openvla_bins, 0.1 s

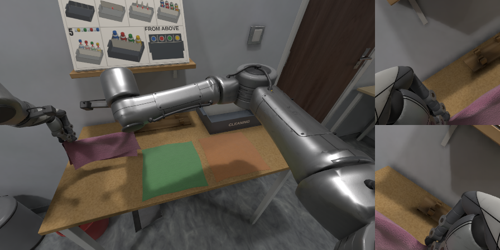R -216 12 557, -7 79 60, -27 -60 76, 0, tips 18 44 133, 26 54 136, 6 56 132, -12 52 132. L -403 46 518, 6 77 63, 27 59 -76, 0, tips 18 -46 132, 26 -53 136, 6 -57 132, -11 -51 132. Base. Head -15 38. Camera 546, 1 -79 -62

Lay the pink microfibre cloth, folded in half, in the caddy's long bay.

128 128 128 128 128 128 0 128 128 128 128 128 128 128 128 128 128 128 128 128 128 128 128 128 128 0 128 128 128 128 128 128 128 128 128 128 128 128 128 109 128 128 128
